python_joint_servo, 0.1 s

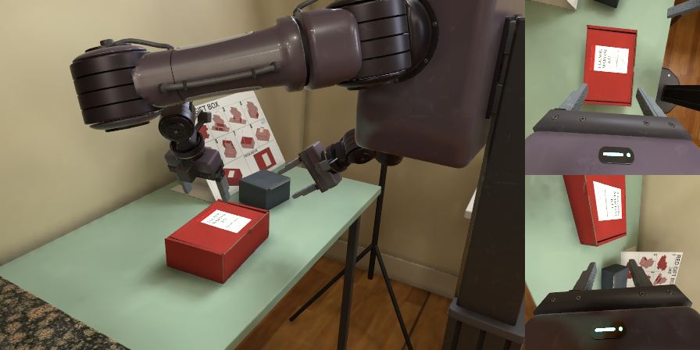R joints 28 61 -98 126 50 -47 -47, 402 -152 161, 79 13 -60, 60 10 80, 60. L joints 76 44 -93 100 -56 0 62, 483 73 196, 7 -42 -91, -99 -16 0, 90. Torso joints 847. Base. Camera -161 763 632, 53 -75 -39, -81 -58 1
right.servo_j([0.492, 1.060, -1.715, 2.205, 0.877, -0.813, -0.816])
right.gripper.move(0.060)
left.servo_j([1.332, 0.761, -1.630, 1.740, -0.984, -0.007, 1.086])
left.gripper.move(0.090)
torso.move(0.847)
base.move(0.000, 0.000, 0.000)

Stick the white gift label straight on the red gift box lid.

right.servo_j([0.500, 1.088, -1.706, 2.222, 0.843, -0.820, -0.794])
left.servo_j([1.331, 0.759, -1.631, 1.738, -0.984, -0.007, 1.086])
